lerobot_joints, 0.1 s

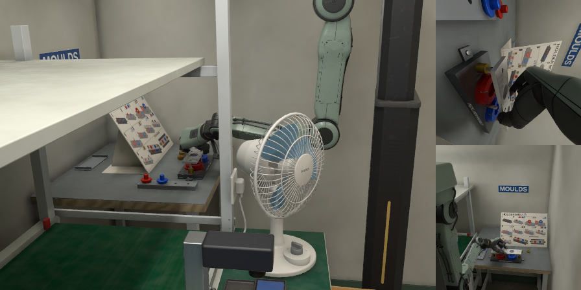R joints -9 -4 104 -48 -57 -8, 588 -91 876, 16 -78 -60, 98 18 4, 31, tips 19 22 149, 19 90 150, 8 54 76, -13 52 68. Torso joints 697. Base. Camera -59 1437 1371, 33 -90 -27, -94 -33 -3
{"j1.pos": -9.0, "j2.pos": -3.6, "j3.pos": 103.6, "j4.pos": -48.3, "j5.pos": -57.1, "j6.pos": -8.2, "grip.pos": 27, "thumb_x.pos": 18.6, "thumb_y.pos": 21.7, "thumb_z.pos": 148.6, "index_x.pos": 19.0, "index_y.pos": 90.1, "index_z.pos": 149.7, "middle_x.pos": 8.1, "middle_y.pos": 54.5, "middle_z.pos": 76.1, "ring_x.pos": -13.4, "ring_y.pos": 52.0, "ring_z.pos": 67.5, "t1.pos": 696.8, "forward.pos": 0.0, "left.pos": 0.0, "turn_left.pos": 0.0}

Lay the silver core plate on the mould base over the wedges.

{"j1.pos": -8.5, "j2.pos": -3.6, "j3.pos": 103.3, "j4.pos": -47.1, "j5.pos": -56.5, "j6.pos": -9.0, "grip.pos": 14, "thumb_x.pos": 19.8, "thumb_y.pos": 50.6, "thumb_z.pos": 141.7, "index_x.pos": 23.0, "index_y.pos": 61.3, "index_z.pos": 142.8, "middle_x.pos": 8.1, "middle_y.pos": 54.5, "middle_z.pos": 76.1, "ring_x.pos": -13.4, "ring_y.pos": 52.1, "ring_z.pos": 67.5, "t1.pos": 696.9, "forward.pos": 0.1, "left.pos": 0.0, "turn_left.pos": 0.0}
